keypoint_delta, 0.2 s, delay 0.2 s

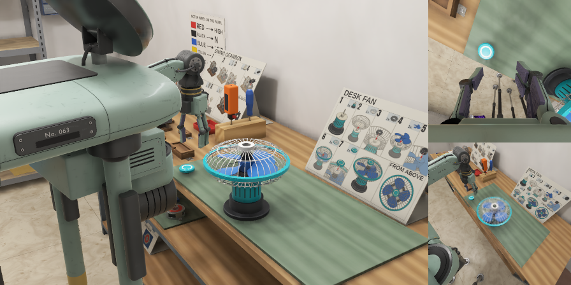R -78 562 1436, 0 100 -1, 86 0 -51, 65. Base. Camera 704, -1 37 93, 100 2 0

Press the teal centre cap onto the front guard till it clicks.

R474552535496499493505500512 B500500500
